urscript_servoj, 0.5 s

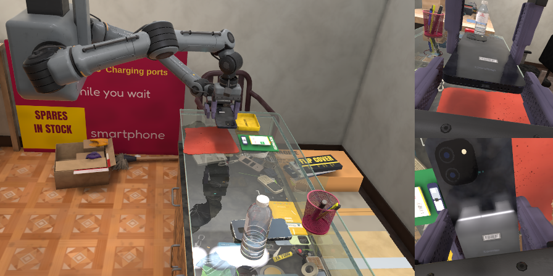R joints 110 -2 -124 54 -74 36 55, 615 -55 1088, 0 0 -100, -100 0 0, 75. L joints 73 28 -106 64 25 53 -94, 613 -9 1066, 0 -100 0, -100 0 0, 94. Torso joints 462. Base. Camera 355 -1321 1723, 14 86 -50, 99 -11 9
servoj([1.9278, -0.0331, -2.1647, 0.9464, -1.2853, 0.6354, 0.9626]) # right
rq_move(51) # right
servoj([1.2789, 0.4862, -1.8575, 1.1101, 0.4318, 0.9213, -1.6450]) # left
rq_move(0) # left
set_torso([0.462])
set_base([0.000, 0.000, 0.0000])

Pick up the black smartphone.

servoj([1.9287, -0.0331, -2.1647, 0.9460, -1.2857, 0.6362, 0.9620]) # right
rq_move(67) # right
servoj([1.2794, 0.4602, -1.8584, 1.1076, 0.4242, 0.8950, -1.6496]) # left
set_base([0.000, 0.000, 0.0001])
